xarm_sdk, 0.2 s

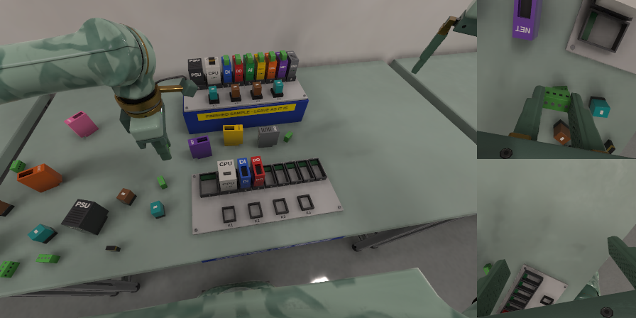R 452 -469 251, 0 0 -100, -70 -71 0, 110. L 443 124 123, -1 1 -100, -99 -13 1, 27. Base. Head -7 55. Camera 155 -9 469, 57 -7 -82, -12 -99 0
right.set_servo_cartesian([452.1, -468.9, 250.8, -179.9, 0.2, -44.8])
right.set_gripper_position(850)
left.set_servo_cartesian([442.9, 123.6, 122.8, 179.7, 0.3, -82.5])
left.set_gripper_position(207)
base.move(0.0, 0.0, 0.0)
head.move(-6.9, 55.0)

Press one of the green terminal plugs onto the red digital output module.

right.set_servo_cartesian([452.0, -468.9, 250.8, -179.9, 0.2, -44.8])
left.set_servo_cartesian([429.8, 68.8, 123.3, 179.5, -0.1, -84.0])
left.set_gripper_position(0)
base.move(0.2, -0.2, 0.0)
